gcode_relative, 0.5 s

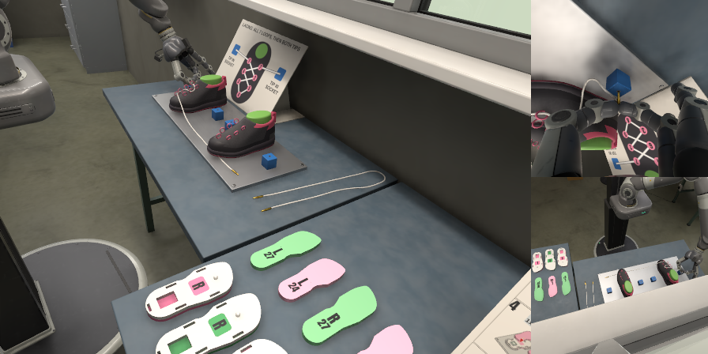R 676 182 65, 31 -42 -85, 85 52 6, 0, tips 0 -13 158, 30 94 177, 0 8 161, -30 95 177. Base. Camera 50 -923 532, 56 59 -58, 76 -64 9

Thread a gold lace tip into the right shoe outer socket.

G91 G1 X-4.7 Y8.9 Z-3.8 A-12.3 B-7.6 C0.6 S0.0
M100 (thumb) 0.0 2.0 -0.4
M100 (index) 0.0 0.1 -1.1
M100 (middle) 0.0 -2.7 -1.1
